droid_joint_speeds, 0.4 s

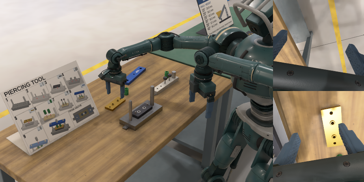R joints 80 48 -81 60 -96 88 -26, 566 -407 102, 0 0 -100, 60 -80 0, 72. L joints 127 34 -107 107 -60 87 -113, 400 116 299, 0 0 -100, 0 100 0, 110. Torso joints 465. Base. Camera 1055 1103 1052, -32 -80 -51, -93 37 0

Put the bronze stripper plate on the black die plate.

[-0.20, -0.06, -0.01, -0.37, 0.01, -0.24, -0.26, 0.34, 0.00, 0.00, 0.00, 0.00, 0.00, 0.00, 0.00, 0.00, 0.000, 0.000, 0.000, 0.000]
